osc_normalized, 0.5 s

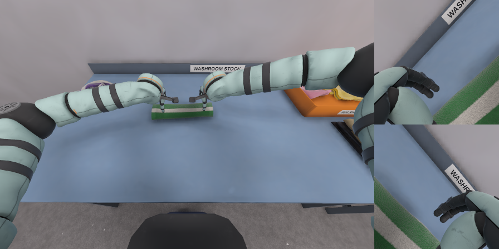R 628 -74 877, 10 1 -99, 99 7 10, 66, tips 13 0 104, 18 78 105, 3 78 105. L 617 110 878, 11 1 -99, -99 -6 -11, 66, tips 13 0 104, 18 -78 105, 3 -78 105. Base. Head 0 40. Camera 191 0 1279, 60 0 -80, 0 -100 0

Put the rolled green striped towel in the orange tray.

[-0.058, -0.005, -0.039, 0.018, -0.254, 0.000, -0.53, -0.001, 0.014, 0.002, 0.000, -0.006, 0.004, 0.001, -0.007, 0.000, -0.060, -0.008, -0.040, 0.018, -0.256, 0.000, -0.59, 0.000, -0.009, 0.004, 0.000, 0.000, 0.000, 0.000, 0.000, 0.000, 0.000, 0.000, 0.000, 0.000, 0.000]
